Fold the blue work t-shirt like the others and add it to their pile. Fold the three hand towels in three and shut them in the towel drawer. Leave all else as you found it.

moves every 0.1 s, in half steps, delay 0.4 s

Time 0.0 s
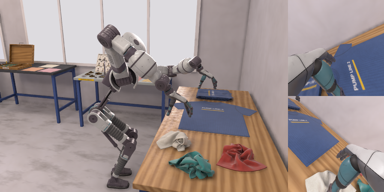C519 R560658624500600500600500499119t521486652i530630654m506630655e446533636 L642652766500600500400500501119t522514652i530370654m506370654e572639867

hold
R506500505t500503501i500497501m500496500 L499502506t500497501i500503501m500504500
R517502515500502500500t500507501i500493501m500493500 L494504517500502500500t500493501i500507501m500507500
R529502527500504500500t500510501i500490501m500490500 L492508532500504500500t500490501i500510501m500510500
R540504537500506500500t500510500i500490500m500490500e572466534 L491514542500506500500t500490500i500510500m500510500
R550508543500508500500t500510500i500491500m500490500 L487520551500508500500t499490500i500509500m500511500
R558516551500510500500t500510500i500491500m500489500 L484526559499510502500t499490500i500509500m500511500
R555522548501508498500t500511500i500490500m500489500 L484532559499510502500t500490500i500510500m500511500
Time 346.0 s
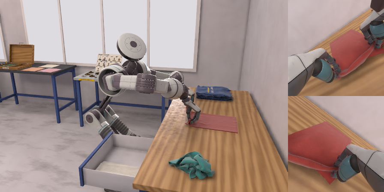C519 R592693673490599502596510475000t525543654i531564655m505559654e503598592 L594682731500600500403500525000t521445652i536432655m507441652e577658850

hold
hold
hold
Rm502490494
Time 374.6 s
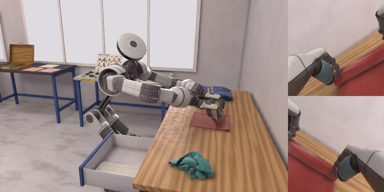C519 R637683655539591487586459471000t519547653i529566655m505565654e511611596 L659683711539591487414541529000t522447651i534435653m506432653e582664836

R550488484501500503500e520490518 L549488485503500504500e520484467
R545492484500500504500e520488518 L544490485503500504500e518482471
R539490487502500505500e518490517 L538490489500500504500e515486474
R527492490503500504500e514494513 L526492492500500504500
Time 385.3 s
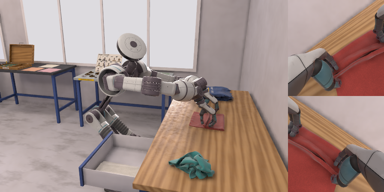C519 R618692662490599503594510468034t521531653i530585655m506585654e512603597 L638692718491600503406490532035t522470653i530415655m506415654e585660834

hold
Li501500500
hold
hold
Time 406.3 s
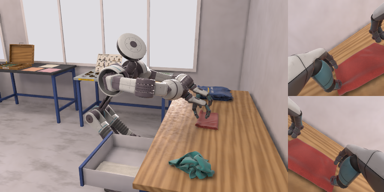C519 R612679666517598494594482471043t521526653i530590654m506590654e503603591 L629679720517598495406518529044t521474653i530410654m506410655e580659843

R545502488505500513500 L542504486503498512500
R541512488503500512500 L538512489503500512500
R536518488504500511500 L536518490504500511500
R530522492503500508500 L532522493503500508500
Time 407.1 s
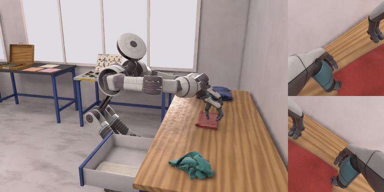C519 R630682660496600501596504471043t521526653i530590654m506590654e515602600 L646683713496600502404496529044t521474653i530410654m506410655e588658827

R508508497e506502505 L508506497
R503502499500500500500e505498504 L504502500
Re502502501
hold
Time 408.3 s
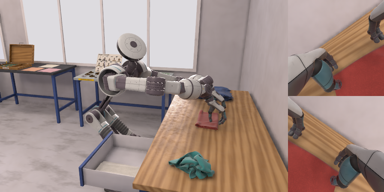C519 R634687659492600502595508471043t521526653i530590654m506590654e519604603 L650687713492600503405491529044t521474653i530410654m506410655e589659824

R497516501 L497514501
R499512502501500498500 L500512500
R500510500 L500510500
R500506500 L500506500
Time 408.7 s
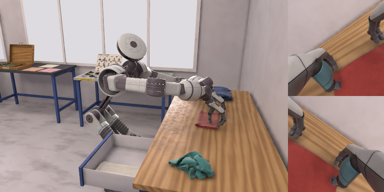C519 R634691659492600502595508471043t521526653i530590654m506590654e519606603 L650691713492600502405491529044t521474653i530410654m506410655e588660825

L498504499
hold
L500500500
hold
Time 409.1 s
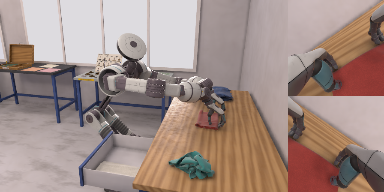C519 R634693659493600503595508471043t521526653i530590654m506590654e519608603 L650693713492600502404491528044t521474653i530410654m506410655e588661825

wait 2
R498502499 L500502500
R498504499 L500504500
R500508500 L498508499
R500508500 L498508499
R500508500 L499508502
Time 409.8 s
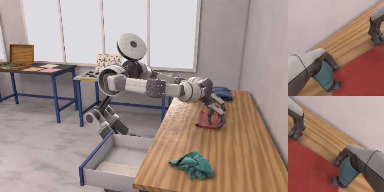C519 R633693659493600502595508471043t521526653i530590654m506590654e519608603 L650693713492600502404491528044t521474653i530410654m506410655e588661825

R500508500 L499508502
R500508500 L500508500
R500508500 L500508500
L500508500
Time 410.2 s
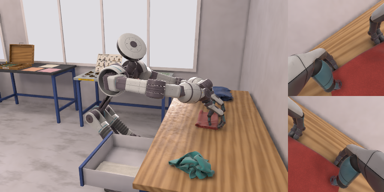C519 R633694659493600503595508471043t521526653i530590654m506590654e519609603 L650694713492600502404491528043t521474653i530410654m506410655e587661825

R500506500
L500508500
R500508500 Lt500502500
hold
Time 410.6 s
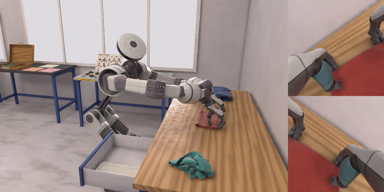C519 R633695660492600503595508471043t521527653i530590654m506590654e519609603 L649695713491600502404491528043t521473653i530410654m506410655e587662825

R500508500 L500510500t500502501m500501500
hold
Rt500499501
R500510500 Lm500500499
Lt500503500
hold
Rt500498500
Lm500500501
Lt500503501
hold
R501510498500500500500i499499500 Lt500504501
R501510498499500502500t500498500 L500510500502500501500
R500508500501500503500
R501508498501500503500 L502510501501500503500
R499510497t501498501i500500501
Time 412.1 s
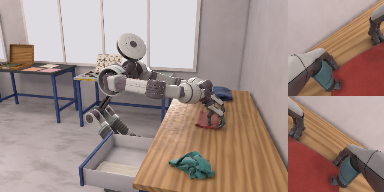C519 R633695660492600503595508471043t521527653i530590654m506590654e520610603 L649695713491600502405491528042t521473653i530410654m506410655e587662825

L500508500
Lt501503500i500500501
Rt501497500i501501500 L500510500
R500510500
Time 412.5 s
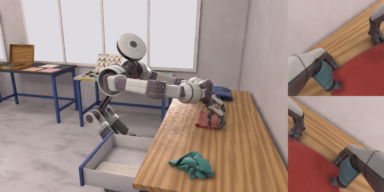C519 R633695660490599503595510471043t521526653i529589654m506590654e520610603 L650695713490599503405489528043t521474654i530411654m506411655e587662824

Ri501502500 Li500499500
hold
Li500498500
hold
Rt501499500i500502500
Lt501502500i500498500
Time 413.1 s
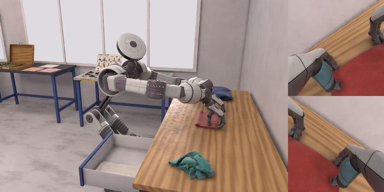C519 R633695660491600503595510471044t521526653i530589655m506590654e520610603 L650695713490599502405490528043t521475653i530411655m506410655e587662824

Rt500503500i500496500m500497500 Lt500497500i500503500m500504500
Rt500504500m500495500 Lt500495500i500504500m500506500
Rt500504500i500495500 Lm500506500
Rt500505500i500495500m500495500 L500508500t500495500i500505500m500506500
Ri500495500m500495500 Lt500495500i500505500m500506500
Rt501505500i500495500m500495500 Lt500494500i500505500m500506500
R502508496t501501500i500494500m500495500 L502510501t500499500i500505500m500506500
Ri500494500m500495500 Li500505500m500506499
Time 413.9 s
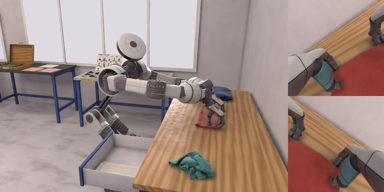C519 R633695660490599503595510471037t521527653i530585655m506585654e520610603 L649695713490599502405489528037t521473653i530414654m506417655e587662824

Ri500494500m500495500 Li500505500m500506499
R501510498i500494500m500495500 L502508501i500505500m500506500
Ri500493500m500495500 Li500506500m500505500
Ri500493499m500495500 Li500506500m500506500
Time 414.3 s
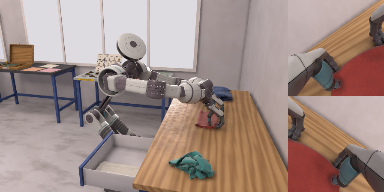C519 R633695660490599503595510471031t521528654i530579655m506579654e520610603 L649695713489599503405489528029t521472654i530421655m506424655e587662824

Ri500492499m500495500 Li500506500m500506500
R501508498i500493500m500494500 L502510501i500507499m500506499
Ri500493500m500494500 Li500507499m500507499
Ri500492499m500494500 Li500507499
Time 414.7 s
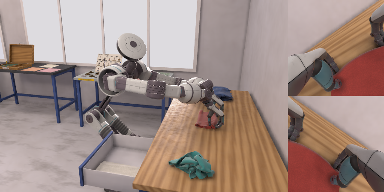C519 R633695660490599503595510471025t521527653i530572656m506573655e520610603 L649695713489599503405489528024t521472654i530427655m506430655e587662824

Rm500494499 Li500506500
Rt501512498i499492497m500497498 Lt501493499
Rt502525494i498485494m501494496 L499508502t502480496i499509496m501506497
Rt504537489i498478490m501491494 Lt503467492i499517492m501510495
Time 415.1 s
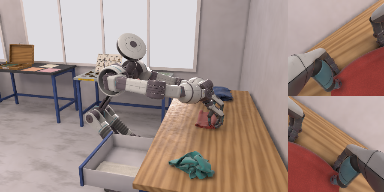C519 R633695660490599503595510471019t521527654i530565656m506566655e520610603 L650695712489599503405489528018t521473654i530434655m505436655e588662824

Rt504537488i499477489m501490495 Lt504460487i499521489m501513493
hold
R502510496t504535488m501490495 Lt504464487i498521490
Rt504536487m500488495 Lt504464487i499522490
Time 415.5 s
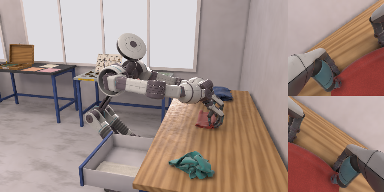C519 R633695660490599503595510471008t521533653i529560654m506562653e520610603 L649695713489599503405489528009t521468653i530439654m506439655e587662824

L504510502t505463487i499523489
Rt504537487 Li499524489
R502508496 Lt504462486
hold
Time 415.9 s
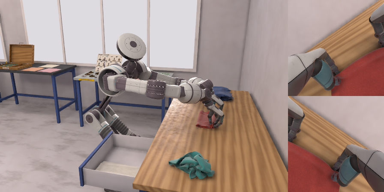C519 R633695660490599503595510471005t521535653i530560654m507561653e520610603 L649695713489599503405489528005t521464653i529439654m504441654e587662824

R502510496t504537487 L502510501
hold
hold
hold
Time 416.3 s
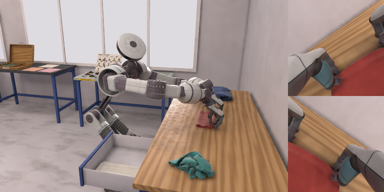C519 R633695660490599503595510471004t521536653i530560654m504559654e520610603 L649695712489599502405489528004t521465653i529440654m504441654e587662824

hold
L502508501
R502508496
L502510501
hold
R502510496
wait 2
R502500496 L502500501
R499488497 L499488502501500498500
R496474498499500497500 L496474503500502496500
R494460499498500495500t504537486 L495460502498502495500
R488446501497500492500e485470491 L489446504499500493500
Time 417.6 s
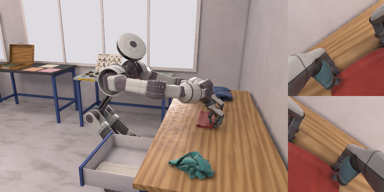C519 R633695660490599503595510471003t521536653i530560654m504559654e520610603 L649695712489599503405489528004t521465653i529440654m504441654e588662824

R486438502e482462492 L485438504499500493500e502488505
R483436503498500495500e480464491 L482436505500500496500e506474507
R480438504e480466491 L479440503499500497500e507468508
R477438507499498497500e478468490 L475436506499498497500e507472508
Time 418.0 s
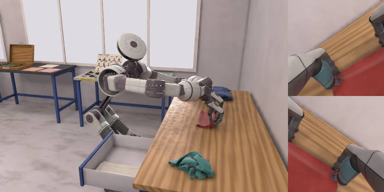C519 R632687660494600502596507471003t521536653i530560654m504559654e517606601 L648687713494600502405493529004t521465653i529440654m504441654e588659826

R472438507e476468489 L470438508501498498500e506476505
R468442507499498497500e475470488 L467440509501498498500
R467444509e473470487 L464444510499500497500
R465452508498498499500 L462450511499500497500
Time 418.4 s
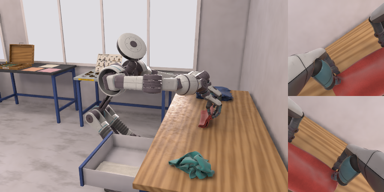C519 R628673661497600501596503472003t521536653i530560654m504559654e513598599 L644673714497600501404497528004t521465653i529440654m504441654e589654827

R464454510 L460456510
R460462510500500500500 L457462511502498501500
R457464511 L455464512
R452466513500498500500e472478489 L448466513
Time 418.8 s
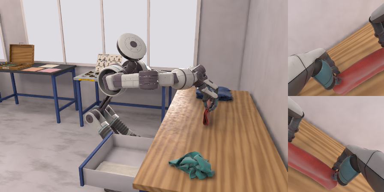C519 R621661663499600500596501473003t521537653i530560654m504559654e507592596 L636660716500600500404500528004t521464653i529440654m504441654e590649830

R449468514e468476487 L445468514
R449474514e472480489 L448474513502498501500e501482507
R452480513e476486491 L453480511e500470513
R460486510501498503500e479490492 L458486509e500460520
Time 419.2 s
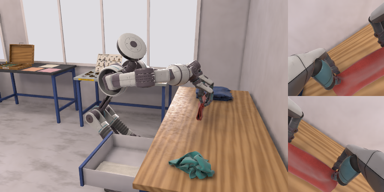C519 R613653665500600500596500473003t521537653i530560654m504559654e503589594 L627654718500600500404500527004t521464653i529440654m504441654e590647830

R468490507 L467488509e499458526
R475492506 L474492508e498464519
R482494505 L480494506499500502500e498476514
R492498503 Le498488508
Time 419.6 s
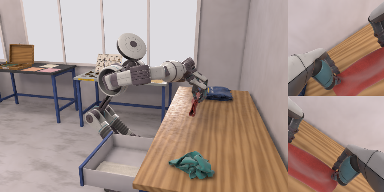C519 R601648668500600500597500474003t521537653i530561654m504559654e495584591 L615648722500600500403500526004t521464653i529440654m504441654e590641834

hold
hold
hold
hold
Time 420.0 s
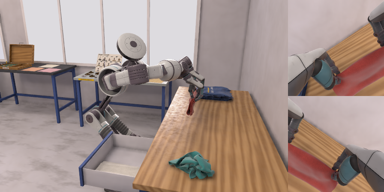C519 R597646670500600500597500474003t521537653i530561654m504559654e493583590 L610646723500600500403500526004t521464653i529440654m504441654e589635837

hold
hold
hold
hold
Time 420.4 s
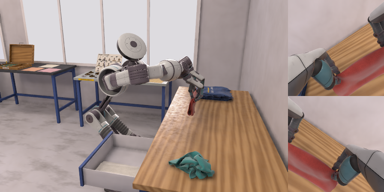C519 R597647669500600500597501474003t521537653i530561654m504559654e493583591 L611647723500600500403500526004t521464653i529440654m504441654e589635837

hold
hold
hold
hold
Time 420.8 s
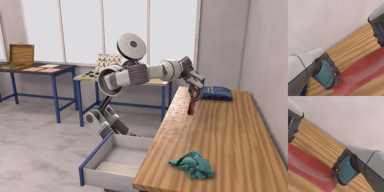C519 R597647669500600500597501474003t521537653i530561654m504559654e493583591 L611647723500600500403500526004t521464653i529440654m504441654e589635837

hold
hold
hold
hold
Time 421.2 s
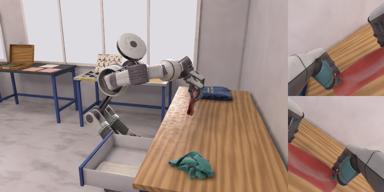C519 R597647669500600500597501474003t521537653i530561654m504559654e493583591 L611647723500600500403500526004t521464653i529440654m504441654e589635837

hold
B500500495
B500500487
B500501477
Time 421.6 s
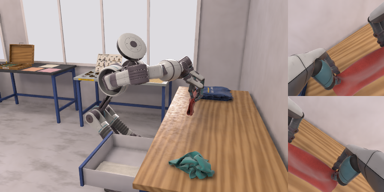C519 R597647669500600500597501474003t521537653i530561654m504559654e493583591 L611647723500600500403500526004t521464653i529440654m504441654e589635837

B500501468
B499501460
Lt504462486 B499501452
B499501445
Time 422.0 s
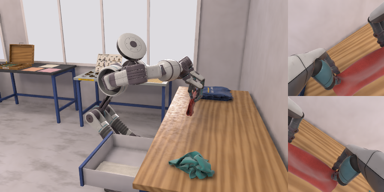C519 R594647664499600500596501471003t521537653i530560654m504560654e487583589 L610647717500600500404500530004t521464653i529440654m504441654e592635832

B500501438
B500501432
B499501428
Lt503462486 B499501424
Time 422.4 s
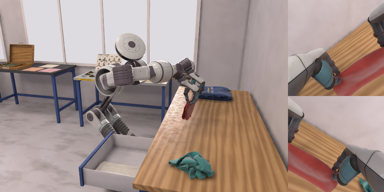C519 R583647646500600500591500460003t520537653i530560654m503560654e471583585 L605647697499600500409499541004t522464653i529439654m504441654e600635817

R497498501 B499502422
B499502420
B499502420
B500502420
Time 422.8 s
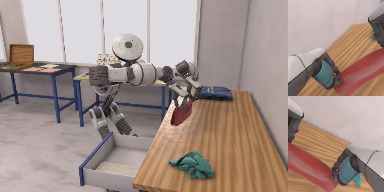C519 R554647616500600500579501439003t519537653i530560654m503560654e427583583 L587647659499600500421499561003t523464653i529439654m504441654e612635773

B500501422
B499501425
B499501429
B499502434
